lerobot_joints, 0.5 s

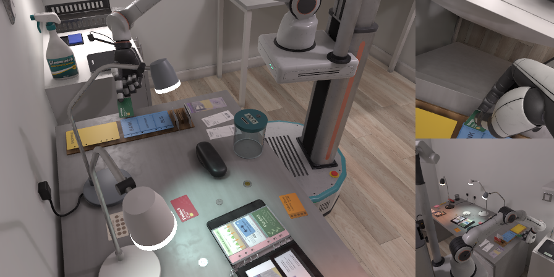R joints 4 61 63 12 72 53, 781 118 56, 6 90 -43, -5 -43 -90, 0, tips 22 60 176, 23 77 177, 10 63 90, -14 61 80, -31 59 72. Torso joints 506. Base. Camera 618 1254 809, -11 -74 -66, -99 16 -1
{"j1.pos": 4.5, "j2.pos": 61.3, "j3.pos": 62.8, "j4.pos": 11.9, "j5.pos": 71.6, "j6.pos": 53.1, "grip.pos": 0, "thumb_x.pos": 21.6, "thumb_y.pos": 59.5, "thumb_z.pos": 176.0, "index_x.pos": 23.2, "index_y.pos": 76.8, "index_z.pos": 177.2, "middle_x.pos": 9.6, "middle_y.pos": 63.4, "middle_z.pos": 89.8, "ring_x.pos": -14.0, "ring_y.pos": 60.9, "ring_z.pos": 79.5, "little_x.pos": -31.1, "little_y.pos": 59.1, "little_z.pos": 72.4, "t1.pos": 506.3, "forward.pos": 0.0, "left.pos": 0.0, "turn_left.pos": 0.0}

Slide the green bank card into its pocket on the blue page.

{"j1.pos": 4.7, "j2.pos": 62.0, "j3.pos": 63.8, "j4.pos": 14.3, "j5.pos": 70.1, "j6.pos": 52.1, "grip.pos": 0, "thumb_x.pos": 22.4, "thumb_y.pos": 67.1, "thumb_z.pos": 173.4, "index_x.pos": 24.3, "index_y.pos": 69.9, "index_z.pos": 175.1, "middle_x.pos": 9.5, "middle_y.pos": 63.3, "middle_z.pos": 89.6, "ring_x.pos": -14.3, "ring_y.pos": 60.4, "ring_z.pos": 79.8, "little_x.pos": -30.4, "little_y.pos": 58.9, "little_z.pos": 72.6, "t1.pos": 506.3, "forward.pos": -0.1, "left.pos": 0.0, "turn_left.pos": 0.0}
